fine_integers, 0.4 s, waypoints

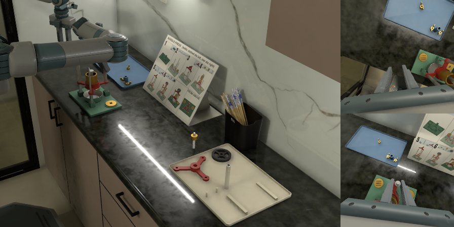R 617 118 163, 41 11 -90, 24 -97 0, 23. L 518 362 196, 0 0 -100, 49 -87 0, 37. Base. Camera -197 -1746 1140, 46 72 -52, 85 -53 1
61749,11799,16276,-29904,-3644,-6675,2310,51759,36165,19642,-30349,-7957,-52,3673,0,0,0

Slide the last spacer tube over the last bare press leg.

61722,11813,16840,-29908,-3645,-6648,2920,51779,36167,19627,-30339,-7953,-53,3673,-8,-19,-5
